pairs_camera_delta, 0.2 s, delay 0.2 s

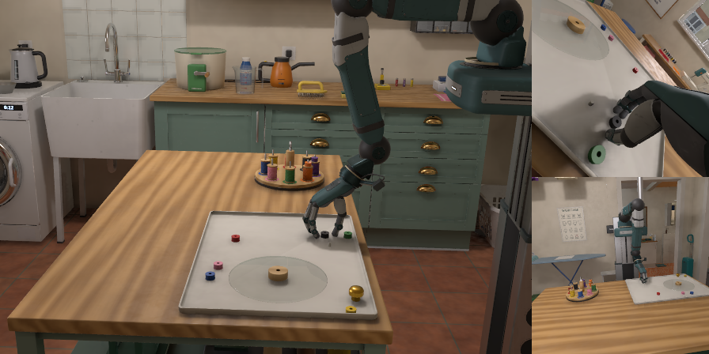R 148 136 1521, -2 95 31, -100 1 -10, 31, tips 15 24 124, 24 70 125, 6 70 125. Base. Camera 1469, 2 -95 -31

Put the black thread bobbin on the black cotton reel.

position x=+0 y=+0 z=+0 rotation rx=-0.1 ry=-0.1 rz=+0.0 grip=-11 thumb thumb_x=+0 thumb_y=+6 thumb_z=+0 index index_x=+0 index_y=-6 index_z=+0 middle middle_x=+0 middle_y=-7 middle_z=+0 | base forward=+0 left=+0 turn_left=+0.0
